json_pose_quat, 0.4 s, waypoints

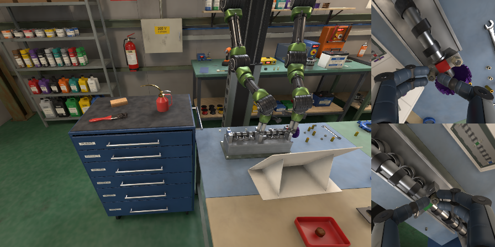R 535 -81 154, 1 1 -100, 78 -63 0, 12, tips 0 -14 129, 12 15 131, -12 14 130. L 535 105 154, 1 0 -100, -78 62 -1, 14, tips 0 16 130, 12 -15 131, -12 -16 131. Base. Camera 1370 -577 802, -83 4 -56, 6 100 -2
{"right": {"position": [0.535, -0.081, 0.154], "rotation": [0.001, -0.901, -0.433, -0.005], "gripper": 0.012, "thumb": [0.000, -0.014, 0.129], "index": [0.012, 0.015, 0.131], "middle": [-0.012, 0.014, 0.130]}, "left": {"position": [0.535, 0.105, 0.154], "rotation": [0.003, -0.434, 0.901, -0.003], "gripper": 0.014, "thumb": [0.000, 0.016, 0.130], "index": [0.012, -0.015, 0.131], "middle": [-0.012, -0.016, 0.131]}, "base": [0.000, 0.000, 0.000]}

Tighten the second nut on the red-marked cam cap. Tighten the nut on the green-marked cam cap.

{"right": {"position": [0.534, -0.081, 0.153], "rotation": [0.001, -0.814, -0.582, 0.002], "gripper": 0.000, "thumb": [0.000, -0.009, 0.129], "index": [0.012, 0.009, 0.130], "middle": [-0.012, 0.009, 0.130]}, "left": {"position": [0.534, 0.105, 0.153], "rotation": [-0.004, -0.582, 0.813, -0.004], "gripper": 0.000, "thumb": [0.000, 0.008, 0.129], "index": [0.012, -0.008, 0.131], "middle": [-0.012, -0.008, 0.131]}}
